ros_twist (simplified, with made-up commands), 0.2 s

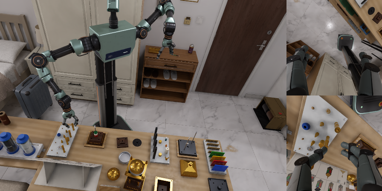R 237 -495 134, 19 -2 -98, 8 100 0, 35, tips 0 -27 146, 12 25 147, -12 25 147. L 314 326 581, 0 0 -100, 0 -100 0, 126, tips 0 75 145, 12 -74 147, -12 -74 147. Base. Camera 1280 -697 1377, -56 49 -67, 59 80 9

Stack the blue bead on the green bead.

right_twist: {linear: {x: -0.088, y: -0.180, z: -0.067}, angular: {x: 0.00, y: 0.00, z: 0.03}}
right_gripper: {position: 0.035}
right_thumb: {thumb_x: 0.000, thumb_y: 0.000, thumb_z: 0.000}
right_index: {index_x: 0.000, index_y: 0.000, index_z: 0.000}
right_middle: {middle_x: 0.000, middle_y: 0.000, middle_z: 0.000}
left_twist: {linear: {x: 0.002, y: 0.001, z: -0.001}, angular: {x: 0.00, y: 0.00, z: 0.00}}
left_gripper: {position: 0.126}
left_thumb: {thumb_x: 0.000, thumb_y: 0.000, thumb_z: 0.000}
left_index: {index_x: 0.000, index_y: 0.000, index_z: 0.000}
left_middle: {middle_x: 0.000, middle_y: 0.000, middle_z: 0.000}
cmd_vel: {linear: {x: 0.000, y: 0.000}, angular: {z: 0.00}}
